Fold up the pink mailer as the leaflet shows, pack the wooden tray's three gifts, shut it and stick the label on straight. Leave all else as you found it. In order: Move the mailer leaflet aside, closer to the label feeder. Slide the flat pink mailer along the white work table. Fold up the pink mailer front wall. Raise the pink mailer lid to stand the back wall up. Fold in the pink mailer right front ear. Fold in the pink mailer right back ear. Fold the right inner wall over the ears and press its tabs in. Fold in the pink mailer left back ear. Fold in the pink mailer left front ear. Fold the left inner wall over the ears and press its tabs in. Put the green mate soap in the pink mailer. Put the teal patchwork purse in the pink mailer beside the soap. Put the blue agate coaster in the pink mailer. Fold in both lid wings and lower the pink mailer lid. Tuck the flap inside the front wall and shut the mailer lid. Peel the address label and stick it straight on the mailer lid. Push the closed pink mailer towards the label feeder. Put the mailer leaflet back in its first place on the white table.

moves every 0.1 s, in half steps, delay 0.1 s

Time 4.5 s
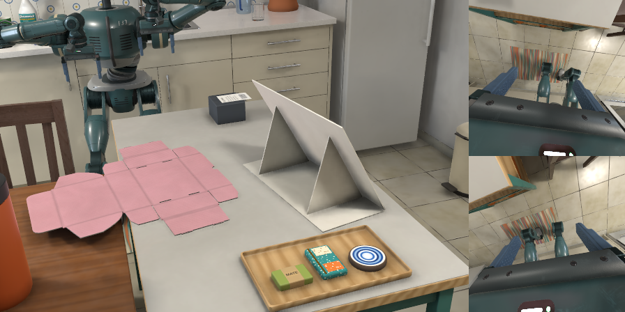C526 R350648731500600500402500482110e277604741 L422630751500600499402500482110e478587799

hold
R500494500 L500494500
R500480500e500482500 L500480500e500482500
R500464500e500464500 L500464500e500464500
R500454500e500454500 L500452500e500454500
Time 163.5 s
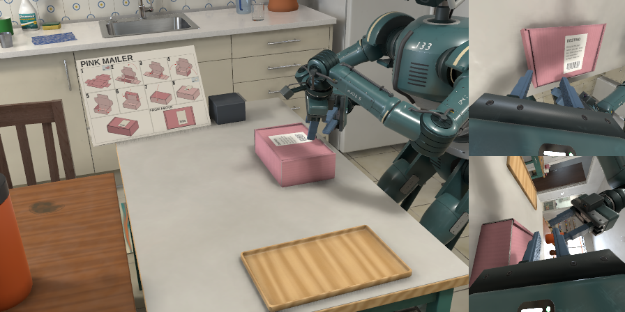C526 R558642584454510412499401490025e564644705 L547642571491593535508465593055e607621512

R415480576509510510504e511438576 L504512486495536512500
R417484579511510512500e518442572 L504512486495536512500
R418488583512510513504e528448571 L501514486495536512505
R424492589512512513500e536458565 L501512486495536512500
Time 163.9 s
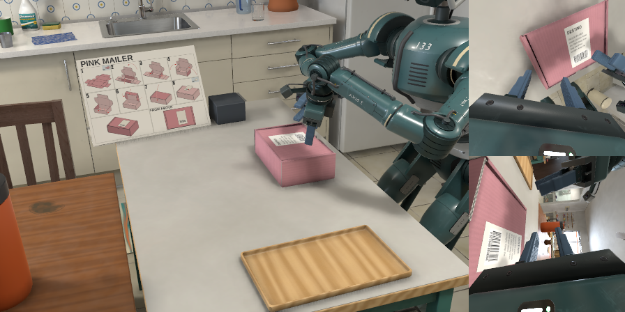C526 R539638600448512416505402483033e566631721 L547645568492594534536471589059e609623511

R426492592513512515504e540462561 L501512486496536514500
R429494592513512515500e541462555 L502512487496536514500
R431496594513514515503 L502512487495536512504
R433498597515514516500 L502512485495536512500
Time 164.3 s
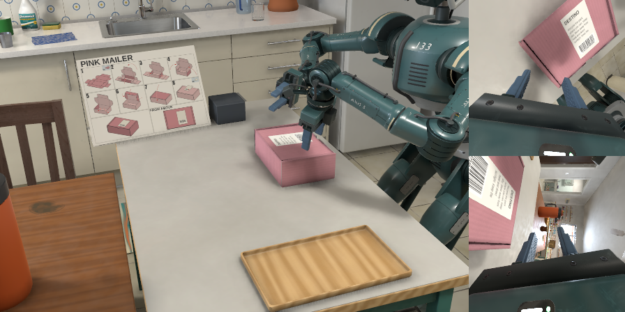C526 R524636619440514421514405473041e575622734 L548647565492594533561478576064e611624510

R436498597515514516504 L502512485495536512503
R439498597515514516500 L501512486495536512500
R440498598515514516500 L502512487495536512500
R440498601517514517500 L501514486495536512500
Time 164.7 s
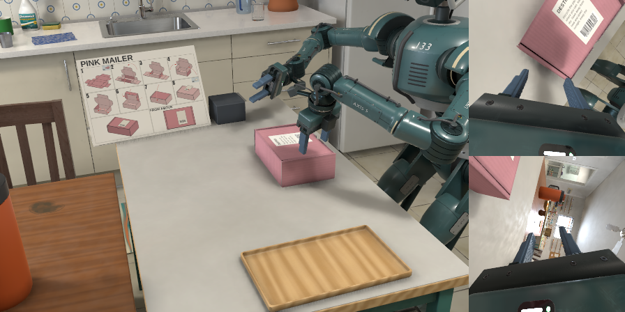C526 R510636640430514430522411461048e584617743 L548650562492595532581487557071e612624509

R443498601517516517500 L502516487495534512504
R443498601516516518500 L499534490495534512500e510504494
R446496602516514518503 L499556496496530511500
R446494602516514518500 L499570501498518507500
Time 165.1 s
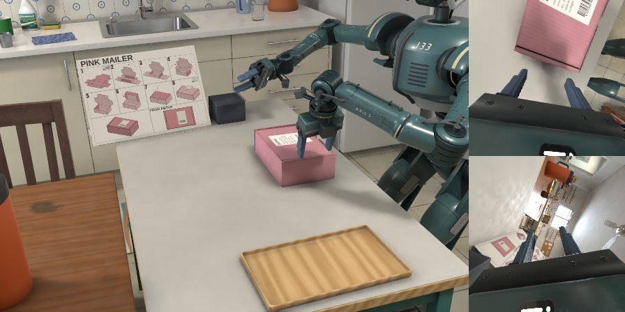C526 R498635662421512439528420447048e591615748 L548654560492595530594497535075e615625508

R447494603516516518500 L499572508
R450494600516516518500 L498560510500502500500
R451490599516514518500e511508504 L497546508
R455488591515514516500e507508502 L498524504
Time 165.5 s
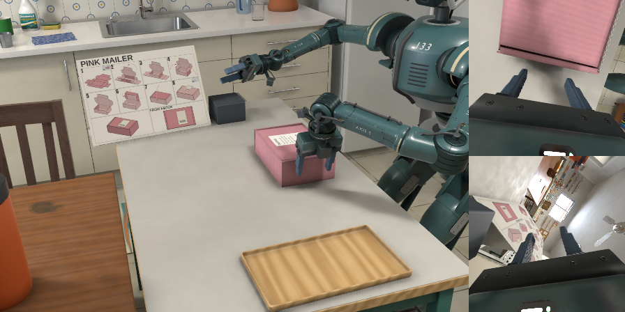C526 R486634683414508450531431435051e596616750 L548669561492595530597500526075e616631508

R457484584513512515500e501506499
R460484578513512515500 L500500500
R463480576512510513500 L500500500
R465480569511510512500
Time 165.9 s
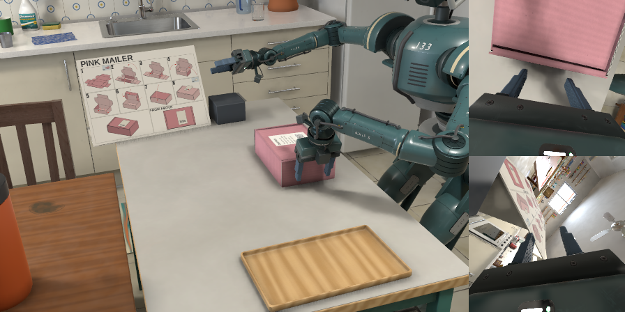C526 R477631701409503459532442425051e596617750 L548672561492595530597500526075e617633509

R471480552509508510500
R479488534505506506500
R490492516503502503500
hold
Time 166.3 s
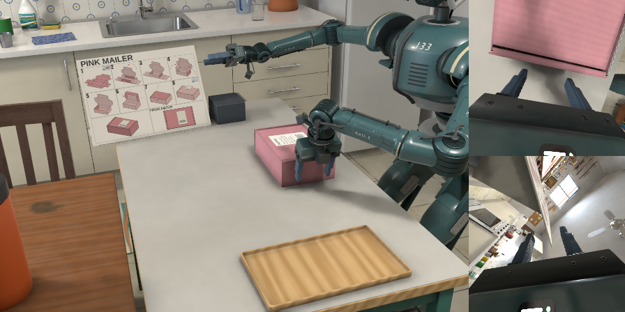C526 R471627713407499464531449420051e594616749 L548672561492595530597500526075e617633509

hold
R500502500
hold
hold
hold
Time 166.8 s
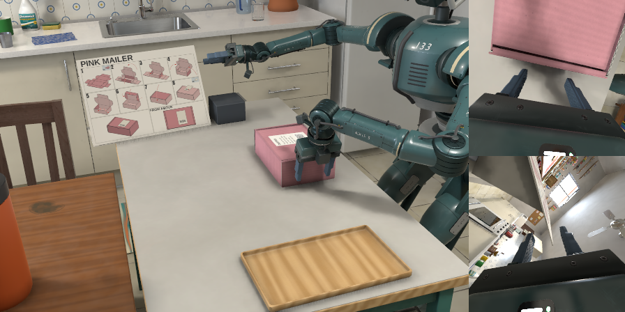C526 R471627714407499464531449420051e594616749 L548672561492595530596500526075e617633509

hold
R482500492500500500496 L498500513
R461500483500500500494 L495500528500498500500
R450498480 L492500539
R452496479 L489500545
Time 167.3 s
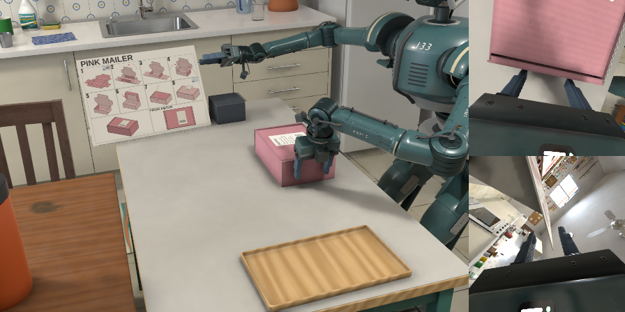C526 R465628712407499464531449420045e590618747 L547672565492595530596500527075e615633510

R453496480 L485500556
R454498482500500500496 L482500567
R459498483 L480500571
R465496485501500501500 L481500573
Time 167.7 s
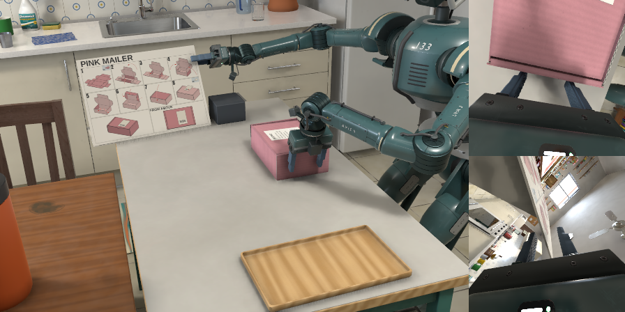C526 R455627707407499464532449420041e581618741 L544672577492595530596500527075e609634516

R472498490 L480500571
R481498493501500499460 L480498574
R489500496 L480498571
L481500573
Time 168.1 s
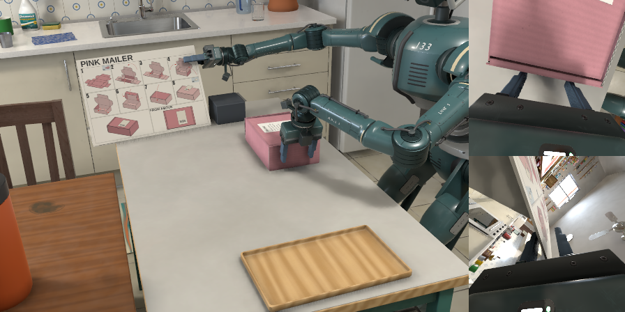C526 R450627705407499464532450419028e575617736 L540672592492595530596500527075e600635526

L480500571
L480500571
L480500571e470492556
R500498500499500501500 L482500570e471488555
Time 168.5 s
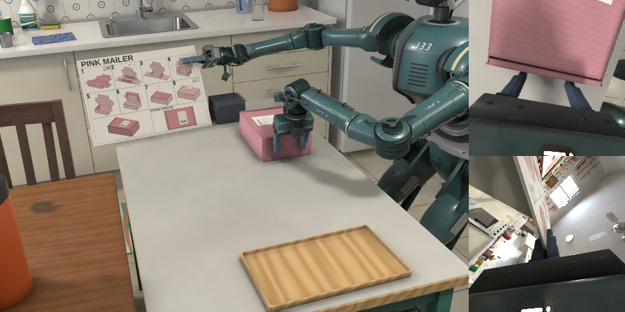C526 R450627705407500464531450419003e574616735 L535672607492595530596500527075e593635538

L483498563
L487500554
L489500542
L491500532
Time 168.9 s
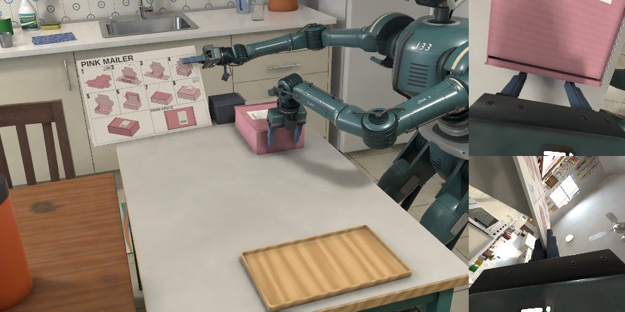C526 R450627705407500464531450419003e574617735 L532672620492595529596500527075e587633549

hold
L498500507
L500500500
hold
hold
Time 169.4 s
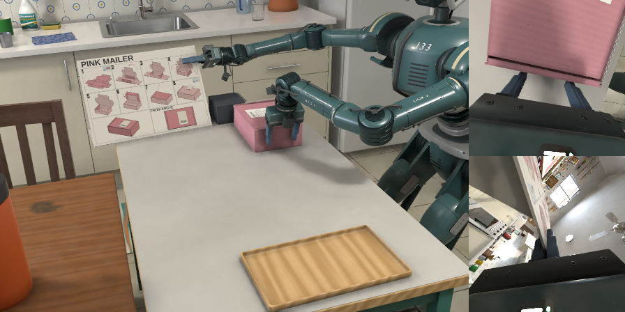C526 R450627705407500464531450419003e574617735 L531672623491595530596500527075e586632553

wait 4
R501460501497500503500 L516480473
R504424496494498505500 L536462447
R516410470495488507500 L559456445
R525430441495478507500 L576466462
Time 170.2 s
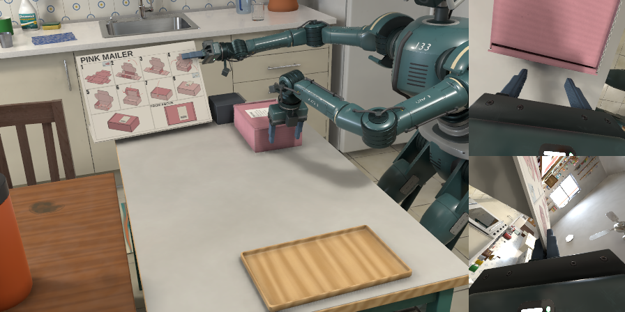C526 R450620705407499464531449420003e575612737 L534668617491595530596500527075e588632546

R527444431497474505500e500454500 L582472472e516506467
R529448427498472507500e498452494 L588474476e527500446
R530454428500472506500 L588474476
R528464429498472504500 L588476476
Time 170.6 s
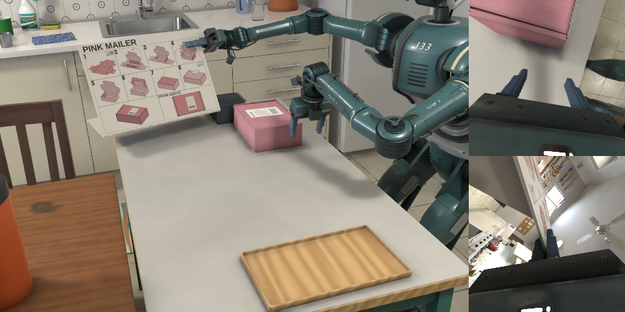C526 R456609691415498447547449428003e575601737 L551661611491595530596501527075e594633534

R530468428497472503500 L588474478
R530470428497474503500 L588476478
R530476428498474504500 L579478481
R531482430497472505500 L568480483
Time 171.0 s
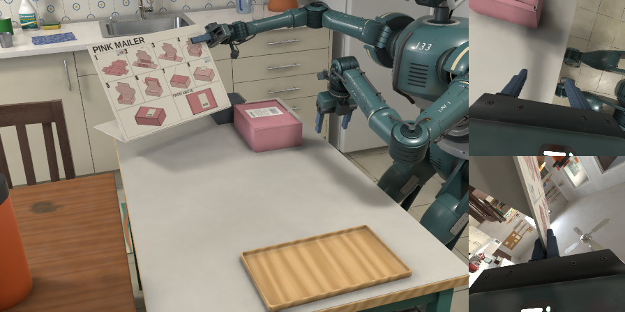C526 R463603675428498430561449439003e574595734 L570656606491595530596501527075e600632525

R533484431496472504500 L552484486
R534486433497474503500 L537490491
R535486431497474503500 L520496496
R535488431497472503500
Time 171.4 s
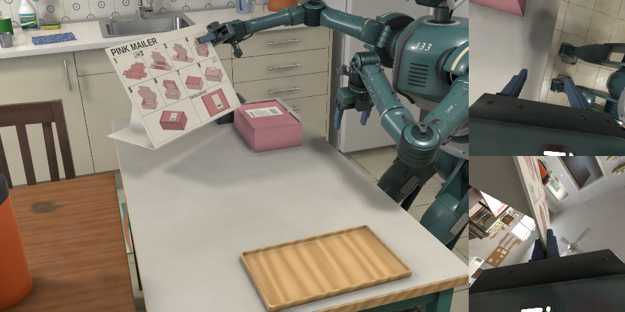C526 R470600660445497417573449454003e570593730 L581653603491595530596500527075e603632520

R537492433496472501500
R540496433497472503500
R541496434497474503500
R542496436497474500500
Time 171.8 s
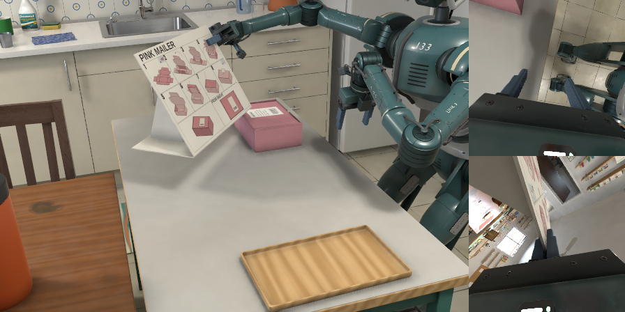C526 R478599645464496407581450470003e567591724 L582653603492595530596500527075e603632520

R543498437497472500500
R546498438497472500500
R548498439496472501500
R550498439496472501500
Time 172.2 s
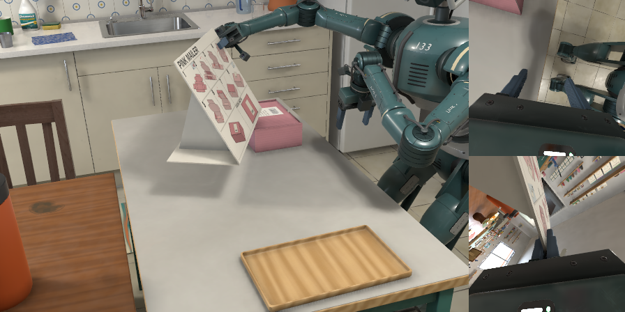C526 R487598632484497401585449488003e563590718 L582653603492595530596500527075e603632520

R552500441497472500500
R555500441497472500500
R554498444497472500500
R556498445497474500500
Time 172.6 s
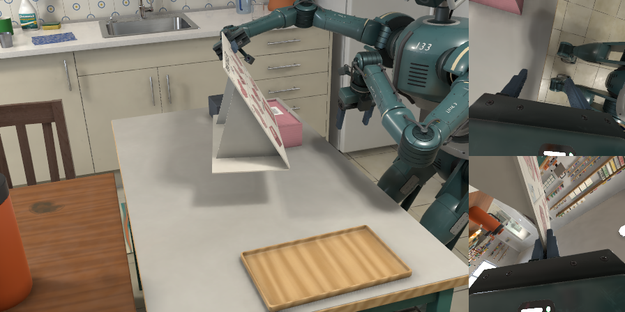C526 R498599619506496400586450507003e559590711 L582653603492595530596500527075e603632520

R559498445497472500500
R560498447497472500500e487490458
R560502447497472500500
R560508450497474500500
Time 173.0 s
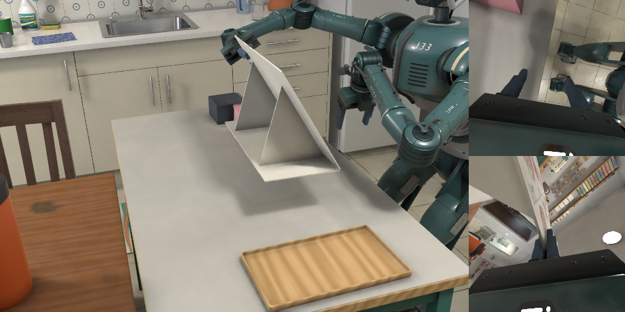C526 R510599607526497404583450525003e556588703 L582653603492595530596500527075e603631520

R549534459499478499500
R537556470499484499500
R518566484497490497500
R506562495
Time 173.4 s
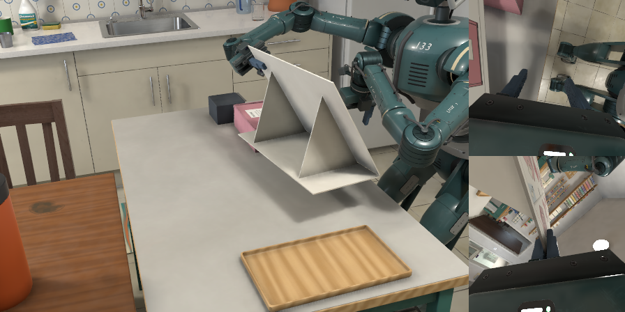C526 R521606598542497409578450538003e554590696 L582653603492595530596500527075e603631520

R500550500
R500538500
R500518500
hold
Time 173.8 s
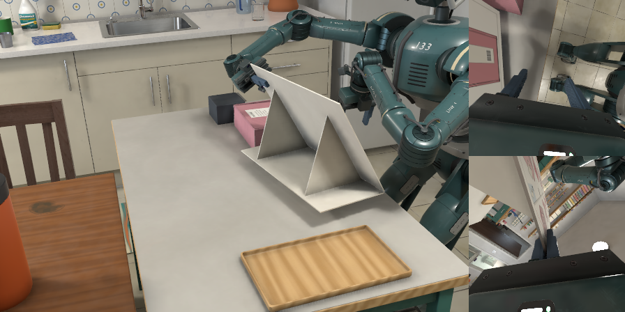C526 R522617598544497410577450539003e552596694 L582653603492595530596500527075e603631520

hold
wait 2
R500510500
R500520500499500499500
R500526500
